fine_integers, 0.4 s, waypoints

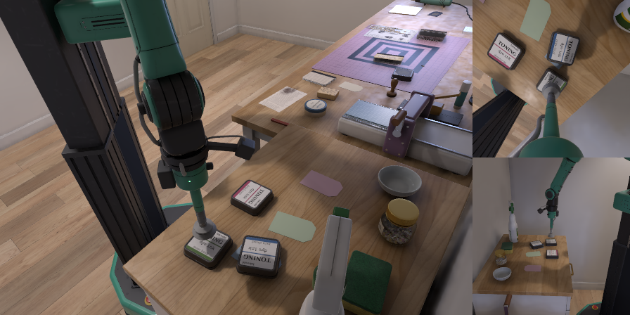R 212 -438 55, 0 1 -100, 0 -100 -1, 0. Camera 281 -816 532, 1 77 -64, 99 -8 -8
21249,-43781,5542,-31354,-36,5,0

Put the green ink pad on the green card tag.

21332,-43777,1793,-31381,-32,-8,0
